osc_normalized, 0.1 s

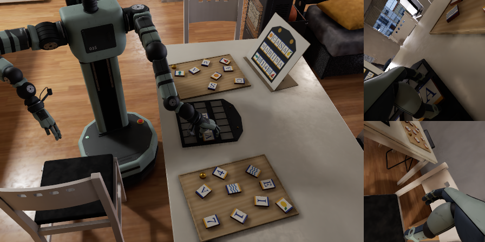R 427 -303 131, 0 0 -100, 94 34 0, 66, tips 13 0 105, 20 79 105, 5 79 105, -8 34 56. L 621 337 23, -1 7 -100, -24 -97 -6, 51, tips 12 -8 104, 20 -71 106, 6 -71 105, -9 -36 47. Base. Camera 1476 -164 1170, -63 27 -73, 39 92 0

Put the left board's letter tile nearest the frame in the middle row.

[0.000, 0.000, 0.000, 0.000, 0.000, 0.000, -0.66, 0.000, 0.000, 0.000, 0.000, 0.000, 0.000, 0.000, 0.000, 0.000, 0.000, 0.000, 0.000, -0.004, 0.002, -0.005, -0.025, -0.023, 0.000, 0.09, 0.005, 0.012, 0.001, 0.001, -0.006, -0.003, 0.002, -0.007, 0.000, 0.000, 0.000, 0.000, 0.000, 0.000, 0.000]
